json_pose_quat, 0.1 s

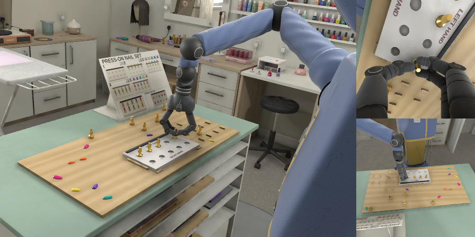R 660 -316 848, 5 1 -100, 96 29 6, 0, tips 0 -12 159, 15 11 160, -15 10 160. Base. Camera 88 861 1443, 41 -83 -37, -88 -47 9
{"arm": {"position": [0.660, -0.316, 0.848], "rotation": [0.017, 0.597, 0.802, 0.022], "gripper": 0.000, "thumb": [0.000, -0.012, 0.159], "index": [0.015, 0.011, 0.160], "middle": [-0.015, 0.010, 0.160]}, "base": [0.000, 0.000, 0.000]}

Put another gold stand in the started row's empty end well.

{"arm": {"position": [0.660, -0.316, 0.846], "thumb": [0.000, -0.011, 0.158], "index": [0.015, 0.009, 0.159], "middle": [-0.015, 0.009, 0.159]}}
